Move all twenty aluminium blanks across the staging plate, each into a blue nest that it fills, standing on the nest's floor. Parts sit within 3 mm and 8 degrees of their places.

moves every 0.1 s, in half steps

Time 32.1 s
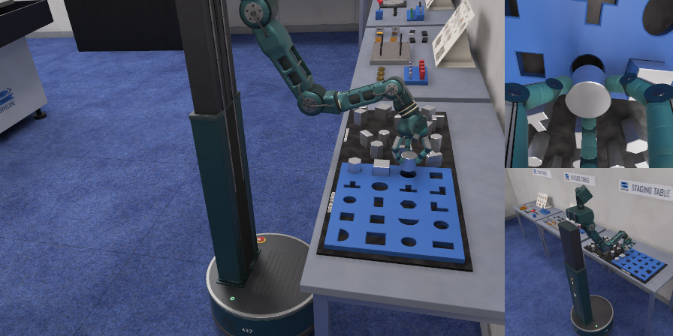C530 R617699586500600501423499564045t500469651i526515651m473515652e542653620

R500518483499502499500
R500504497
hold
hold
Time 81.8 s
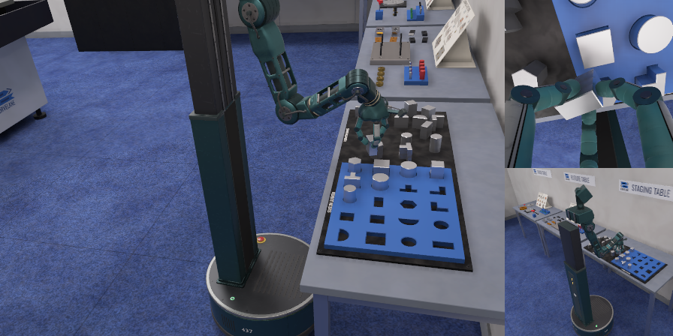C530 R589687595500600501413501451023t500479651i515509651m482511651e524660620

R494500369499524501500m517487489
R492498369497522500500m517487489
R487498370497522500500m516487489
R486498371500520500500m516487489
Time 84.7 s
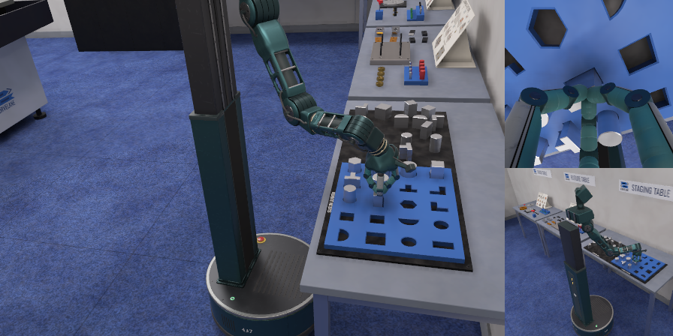C530 R584701546502600505403503475000t500490649i505503647m493504647e529649594

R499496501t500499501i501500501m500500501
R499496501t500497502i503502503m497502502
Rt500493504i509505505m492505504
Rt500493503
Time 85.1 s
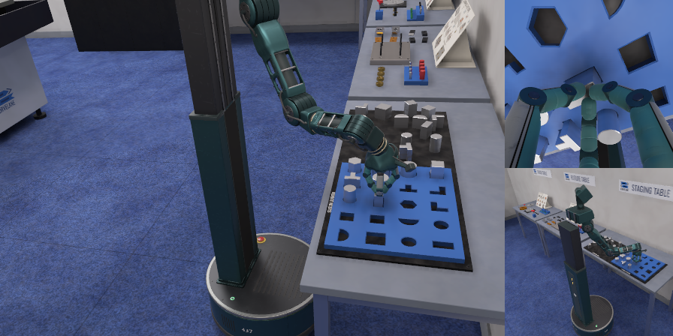C530 R583700546502600505403503475010t500485652i509505650m489507650e529649594

Rt500494503i508504503
Rt500498501i507504503m497502502
Ri506504503
R501500499t500499499i505503501m496502501
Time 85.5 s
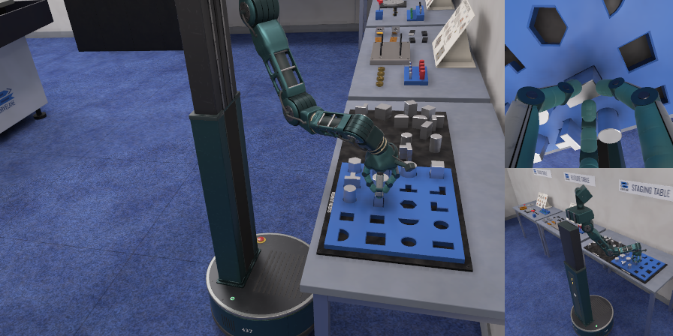C530 R583700546502600505403503475020t500481653i517510653m486508652e529649594

R500494500t500493500i506504500m490506502
R501488501t500488499i510506499m484510501
R503476511496498501500t500488500i510506500
R507466527490494504500i507504500m493504500
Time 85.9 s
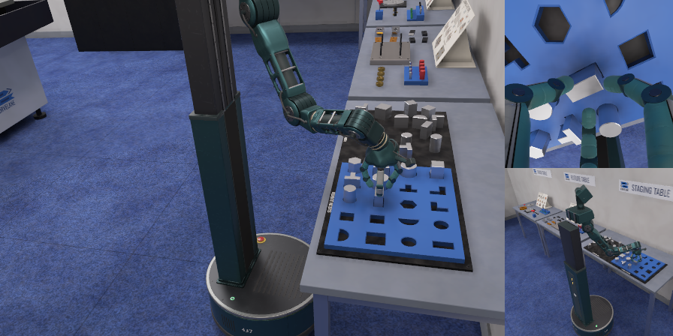C530 R584696547501600503404502473046t500470652i526515653m471517653e529650594

R515476554492490503500t500496500m499501499
R523492579497484500500
R528500600500478500500
R528500614500474500500
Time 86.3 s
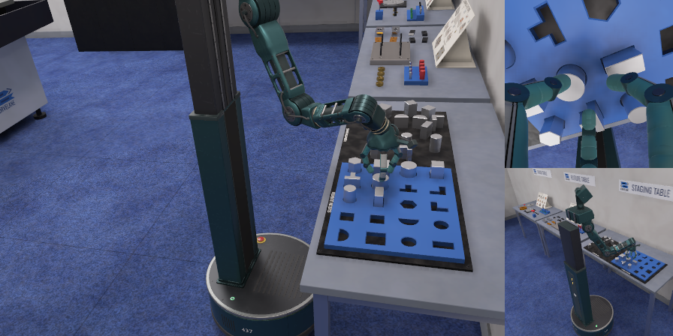C530 R589694565500600500408500461049t500467652i528516653m472516652e529654604

R527500619500472500500
R523500620501472501500
R521500621501470501500
R521500621503468500500
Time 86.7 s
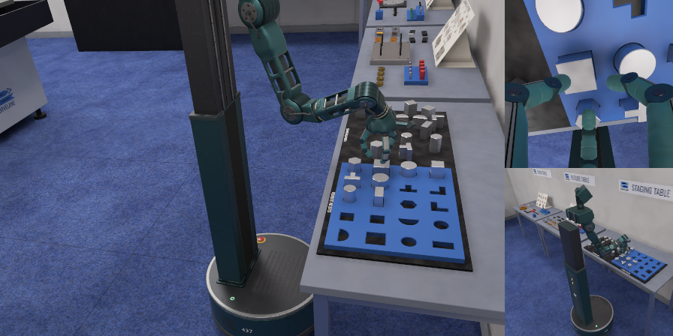C530 R593694592500600499419499441049t500467652i528516653m472516652e528658615

R521500621503466500500
R520502620501466499500
R520500609501468499500
R517500595503472500500
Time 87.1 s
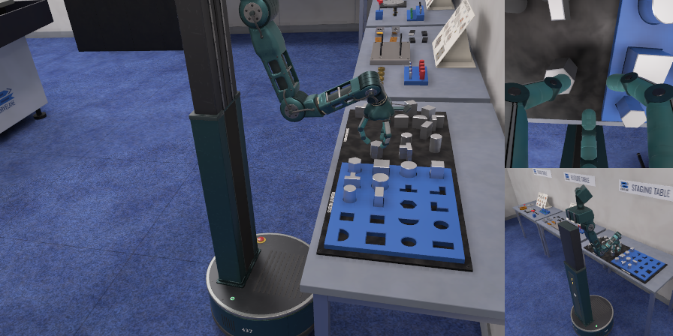C530 R598694616500600499436500424049t500467652i528516653m472516652e528660624

R515504568503480500500
R510510541500488500500
R504508518500494500500
R500504506
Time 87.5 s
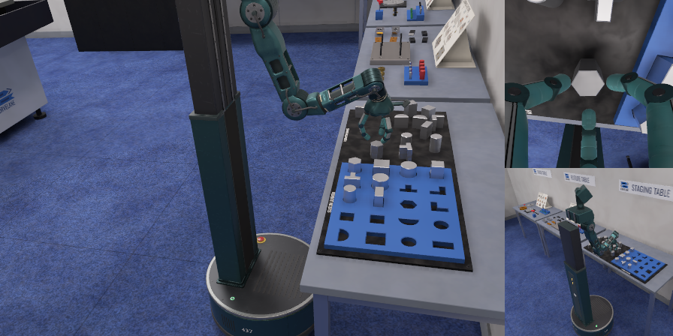C530 R599695624500600499442499418049t500467652i528516653m472516652e529659626

hold
hold
R500510500501500499500
R500524500
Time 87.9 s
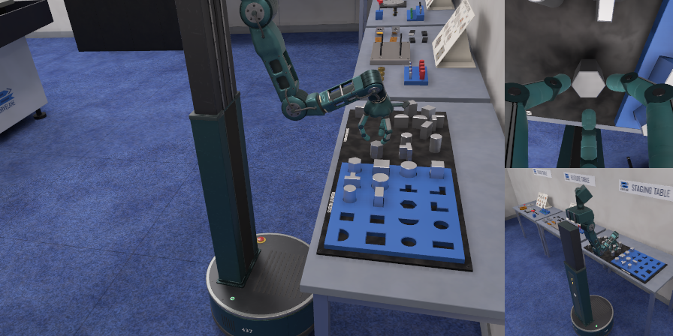C530 R599697625500600500442500418049t500467652i528516653m472516652e528660626

R500534500
R500538500
R500532500
R499522499
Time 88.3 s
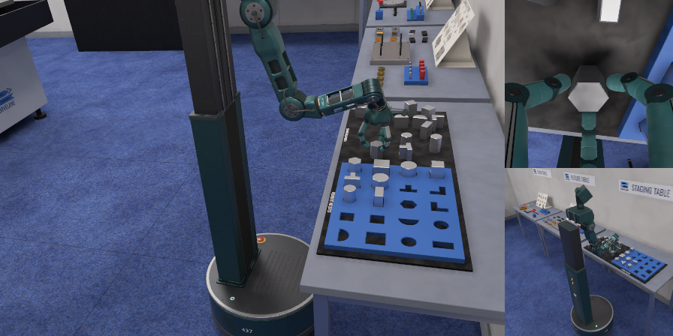C530 R599704624500600500442500418049t500467652i528516653m472516652e527660627

R500510500
R500504500
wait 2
Rt500503500i497498500m502499500
Rt500508500i495497500m506496500
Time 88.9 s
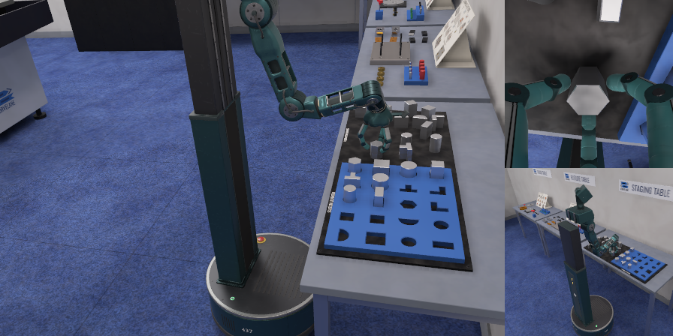C530 R599705624500600500442500418048t500468652i528516653m472516652e526660627

Rt500510500m509495500
Rt500505500i495497500m504498500
Rt500499500i495497500m499500500
Rt500507497i491495496m508496496
R500500500t500513495i485491493m515491493
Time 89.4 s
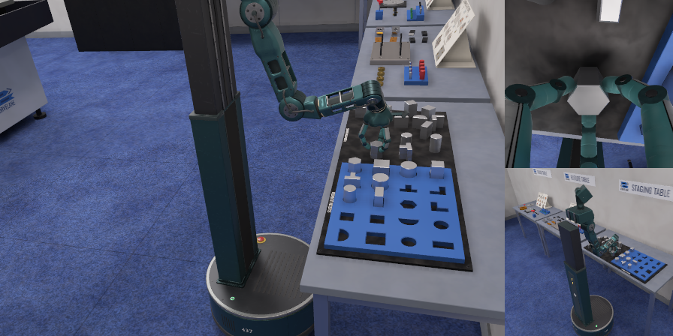C530 R599705624500600500442500418037t500473653i522513653m476514652e526660627

Rt500514495
R500494500m515491494
R500476500
R501454499
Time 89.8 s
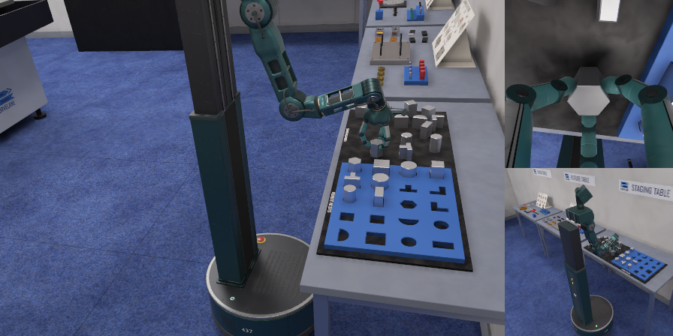C530 R599702624500600500442500418036t500474653i522513653m477514652e527660627

R501432487500504500500
R501422470500510500500t500513495i485492493m515491493
R506436442500518500500t500515494i483490491m517489492
R510458415501526501500t500516493i481489490m519488491
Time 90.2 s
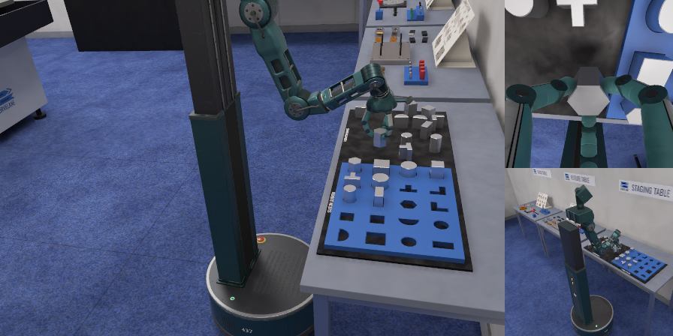C530 R600688615501600500434501425036t500474652i522513652m477513652e531658624

R514480394501532501500t500517493m520488490
R514494380499536501500i481489490m520487490
R513500375499534501500
R513498375499532499500
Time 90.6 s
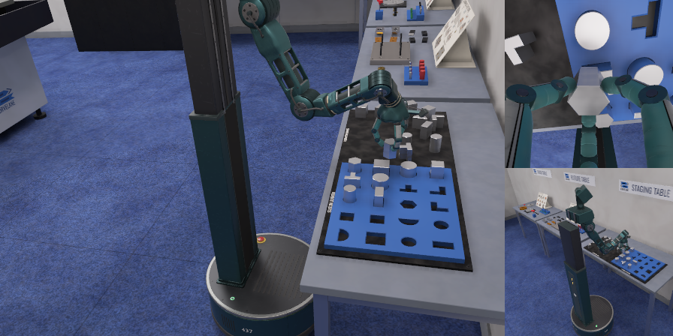C530 R603687590500600501418500443036t500474652i522513652m477513652e536655614

R513498375499530499500
R510498375497530500500
R506500374497528500500
R504506375499526499500
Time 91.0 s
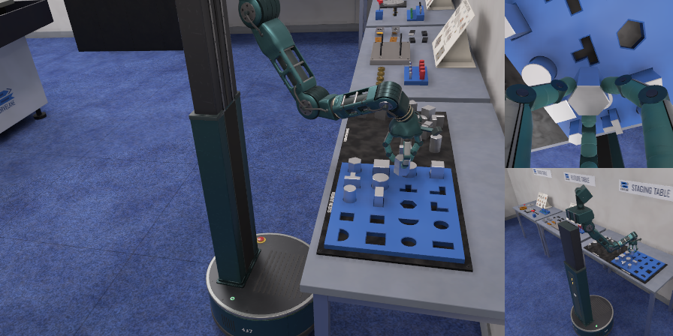C530 R605687563500600501407500463036t500474652i522513652m477513652e541648600

R502532387499522499500m520487490
R499556404499518499500m520487490
R498556434499512499500m520487490
R500540460497508500500m519487490
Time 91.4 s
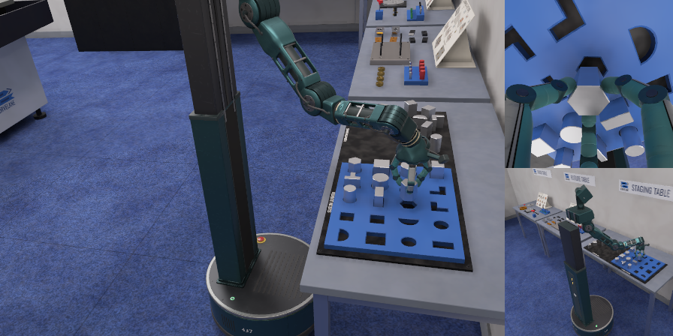C530 R605697544500600501403500474036t500474652i522513652m477513652e544640589

R500520483m519487490
Rm519487490
Rm519487490
R500500503m519487490
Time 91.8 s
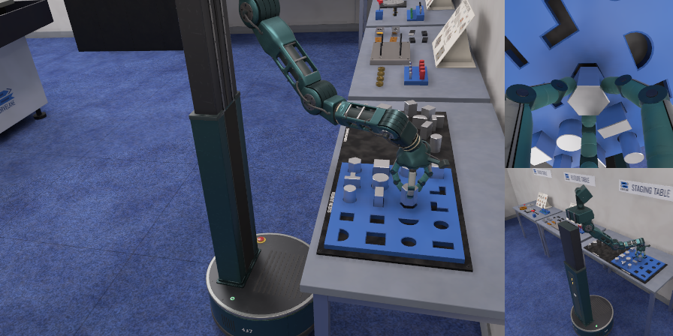C530 R605699543500600500403500475036t500474652i522513652m477513652e544638588

Rm519487490
R501502501m519487490
R504504501m519487490
R503508503m519486490
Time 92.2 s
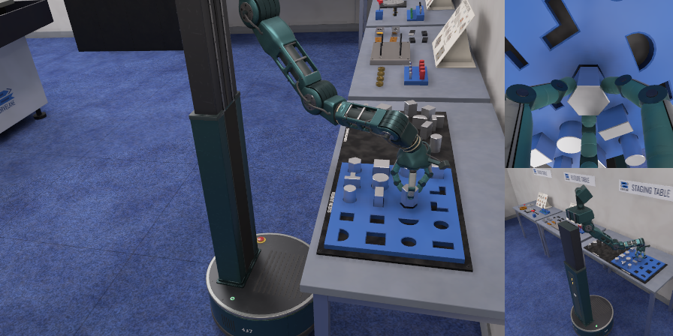C530 R606700543500600500403500475036t500474652i522513652m477513652e544638588

R501508501m519486490
R500510500m519486490
R500510500m519486490
R499510501m519486490
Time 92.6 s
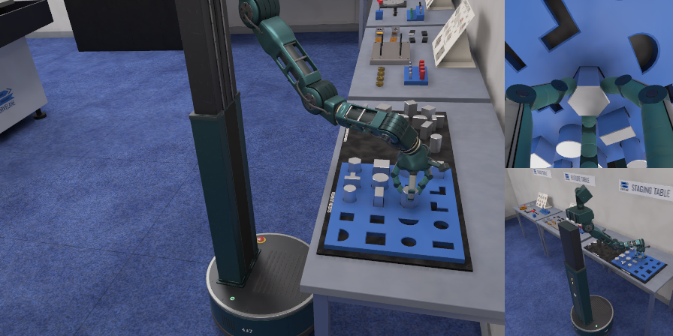C530 R605702543500600500403500475036t500474652i522513652m477513652e544638588

R500512500m519486490
R501514499m519486490
R500510500m519486490
R500508500m519486490
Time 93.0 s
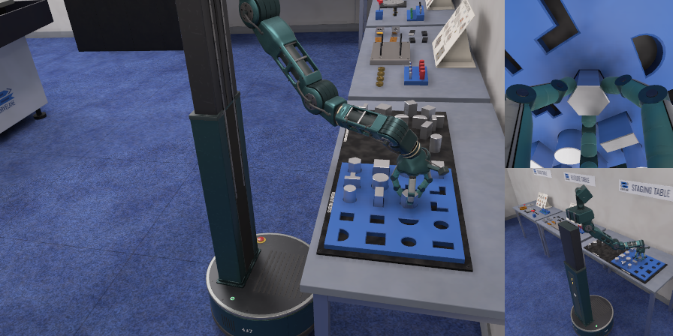C530 R605705543500600500403500475036t500474652i522513652m477513652e545638588

R500506500m519486490
Rm519486490
R500502500m519486490
Rm519486490
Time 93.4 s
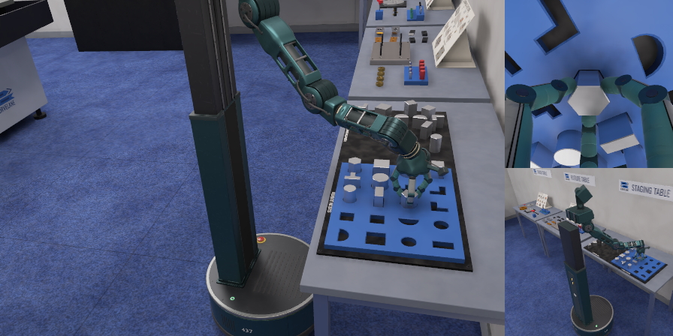C530 R605705543500600500403500475036t500474652i522513652m477513652e545637587

R500504500t500514494i483491492m516488492
R500502500t500506498i493496497m507495497
R500500500t500499500i501500500m500500501
R500482500t500499500m499501500
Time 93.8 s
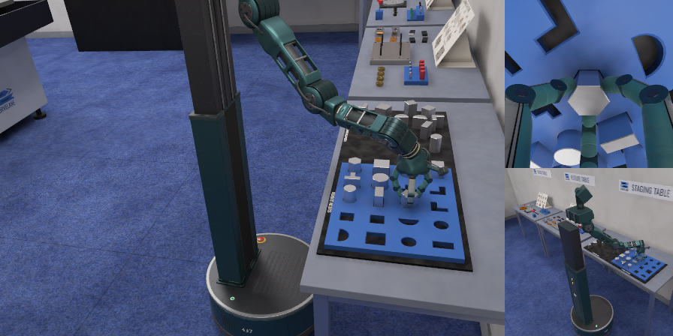C530 R605705543500600500403500475039t500473653i523513653m476514653e545638587

R500462500t500498500i501501500m499501500
R500448511t500498500i501501500m499501499
R500446528t500496500i504502500m497502500
R503464557500498500500t500496500i504503500m497502500
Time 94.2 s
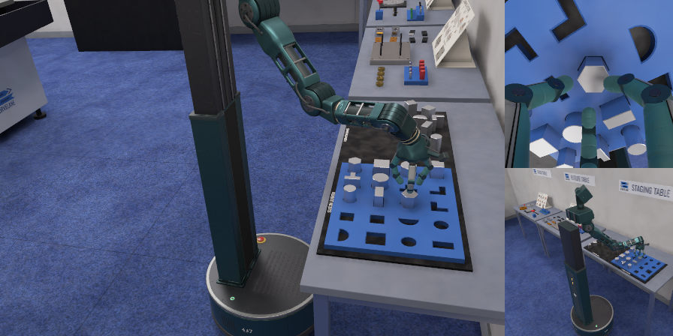C530 R606694547501600500403500475044t500469653i526515653m473515652e543640590

R504486585500496500500
R503498612501494501500
R501498627501494501500
R496498633500492500500
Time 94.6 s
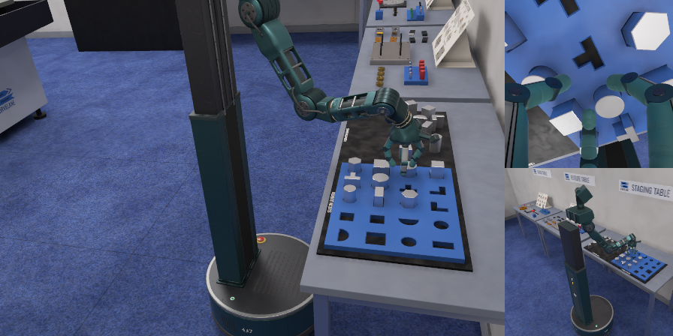C530 R606693572500600500404500471049t500468653i528516653m472516652e539650604

R492498634500492500500
R489498632501492501500
R489498632503492500500
R489498629503492500500
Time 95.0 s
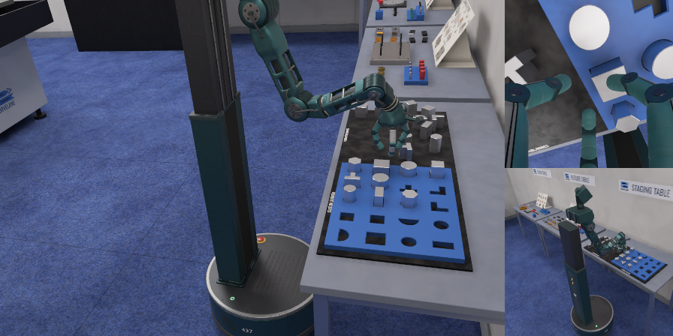C530 R603693601501600500406501465049t500468653i528516653m472516652e531658619

R489498626501490501500
R490496627501490501500
R493496630501490501500
R501496622503490500500
